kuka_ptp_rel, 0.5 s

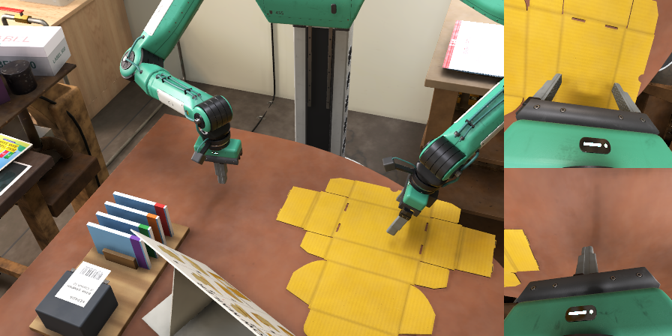R joints 36 31 -58 104 47 -97 54, 505 -144 76, 0 0 -100, 4 -100 0, 0. L joints 64 60 -96 97 92 -53 -64, 517 307 61, -3 -34 -94, -99 11 0, 100. Torso joints 705. Base. Camera 1429 283 1011, -70 -26 -67, -29 96 -7

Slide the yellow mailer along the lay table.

R: PTP_REL {A1 0.02, A2 0.01, A3 0.02, A4 0.08, A5 0.03, A6 -0.08, A7 0.04}
R: GRIP(0.2)
L: PTP_REL {A1 -2.33, A2 -3.04, A3 -2.10, A4 -4.85, A5 -0.15, A6 3.76, A7 -1.97}
